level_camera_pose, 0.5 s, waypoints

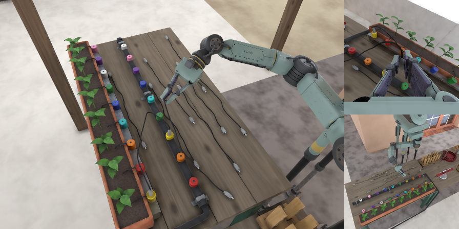R -15 636 591, -64 45 -62, -76 -25 60, 11. Base. Camera 841, 0 78 63, 100 0 0
R496659398436545438424475560011 B500500500

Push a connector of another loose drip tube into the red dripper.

R488657356446517418416490553000
